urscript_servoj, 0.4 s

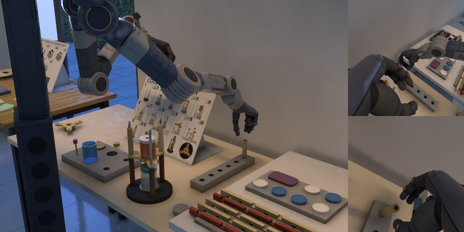R joints 7 49 -69 42 30 -38 28, 636 -30 148, 0 0 -100, 96 29 0, 34, tips 15 22 124, 24 71 125, 7 72 125, -10 40 66, -22 39 59. L joints -1 9 36 117 58 -109 1, 382 162 397, -14 -75 -65, -98 18 0, 26, tips 14 -26 125, 23 -67 126, 6 -67 125, -10 -40 66, -21 -39 59. Torso joints 735. Base. Camera -110 -1365 772, 31 89 -35, 94 -34 -2
servoj([0.1188, 0.8533, -1.1985, 0.7416, 0.5242, -0.6610, 0.4880]) # right
rq_move(164) # right
set_thumb([0.015, 0.022, 0.124]) # right
set_index([0.024, 0.071, 0.125]) # right
set_middle([0.007, 0.072, 0.125]) # right
set_ring([-0.010, 0.040, 0.066]) # right
set_little([-0.022, 0.039, 0.059]) # right
servoj([-0.0245, 0.1591, 0.6331, 2.0368, 1.0205, -1.9099, 0.0251]) # left
rq_move(186) # left
set_thumb([0.014, -0.026, 0.125]) # left
set_index([0.023, -0.067, 0.126]) # left
set_middle([0.006, -0.067, 0.125]) # left
set_ring([-0.010, -0.040, 0.066]) # left
set_little([-0.021, -0.039, 0.059]) # left
set_torso([0.735])
set_base([0.000, 0.000, 0.0000])

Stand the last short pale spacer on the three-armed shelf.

servoj([0.0783, 0.8645, -1.1861, 0.6644, 0.5537, -0.6184, 0.4641]) # right
rq_move(163) # right
set_ring([-0.010, 0.040, 0.067]) # right
set_little([-0.021, 0.039, 0.059]) # right
servoj([-0.0242, 0.1600, 0.6331, 2.0356, 1.0202, -1.9103, 0.0245]) # left
rq_move(187) # left
set_thumb([0.015, -0.026, 0.125]) # left
set_index([0.023, -0.068, 0.126]) # left
set_little([-0.020, -0.039, 0.058]) # left
set_base([0.000, 0.000, 0.0001])
